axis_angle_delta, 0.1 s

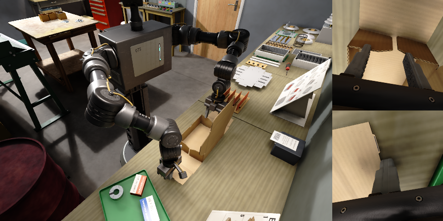R 571 -268 15, 1 -1 -100, 12 -99 2, 0. L 508 120 81, 1 -13 -99, 99 13 -1, 56. Base. Camera 862 -543 776, -55 50 -66, 68 73 -1

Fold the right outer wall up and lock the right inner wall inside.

right position: 0.1 0.9 1.6; rotation: 0.93 0.28 0.23 0.9; gripper: 0.5
left position: 0.3 0.1 -0.9; rotation: -0.10 -0.93 0.36 0.8; gripper: 5.6
